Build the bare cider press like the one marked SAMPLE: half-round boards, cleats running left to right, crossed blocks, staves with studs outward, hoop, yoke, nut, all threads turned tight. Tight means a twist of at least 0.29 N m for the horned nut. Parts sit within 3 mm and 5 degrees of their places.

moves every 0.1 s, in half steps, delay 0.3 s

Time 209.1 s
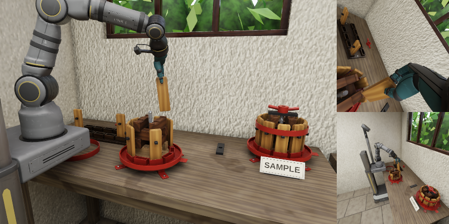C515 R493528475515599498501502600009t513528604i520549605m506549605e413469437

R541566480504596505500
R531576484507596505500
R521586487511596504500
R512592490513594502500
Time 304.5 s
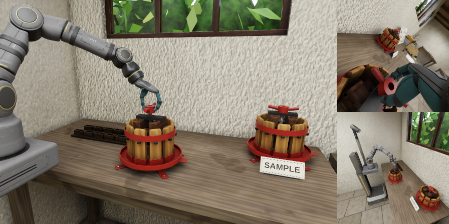C515 R483554464500600502597501477035t511512604i520559606m506558606e389480439

R500480500t500495500m499514499
R500468500t500499500m499510499
R500460500m499502500
R500462500t500502500
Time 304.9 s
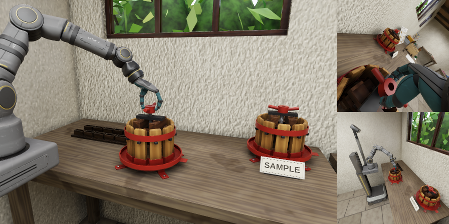C515 R482553465499600501597501477046t512507604i520566606m506566605e389480439

R502468499
R502478499
hold
hold
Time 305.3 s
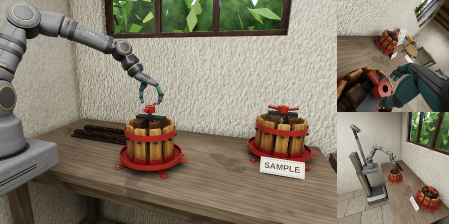C515 R482547465499600501597501477051t512507604i520571606m505571605e388478436

R501500502
hold
hold
Rt507504501i500505499m500501500
R500500500t529518498i500515498m500512501
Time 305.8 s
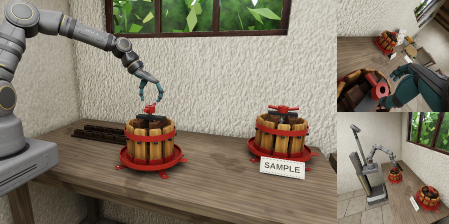C515 R482544465499600501597501477051t512508604i520571606m505571605e388477436

Rt545539487i502537487m500531498
Rt540556471i502541480m499549487
Rt513563461i501532480m498541484
Rt493548468
Rt490525482i500507493
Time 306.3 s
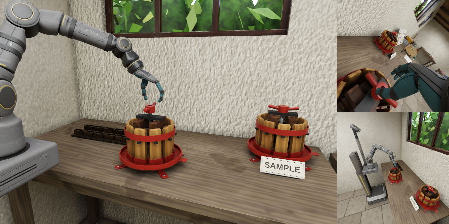C515 R482545465499600501597501477051t538521604i521586603m505583606e388477436

Rt490508497i499499502m500499500
Rt496494505i494477518m500477513
Rt491481510i491448525m500434508
Rt483469509i494431518m501421481
